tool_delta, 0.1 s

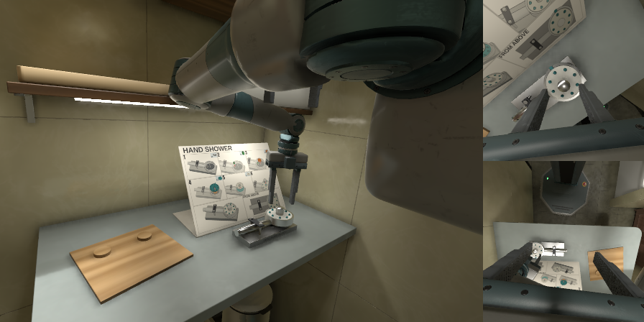R 116 -27 549, 1 100 -1, -85 1 -53, 128. L 161 296 747, 0 100 0, 99 0 13, 64. Base. Camera 406, 2 22 97, 100 -8 0

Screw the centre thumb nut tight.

R500500500500500500500 L473490459500500500500
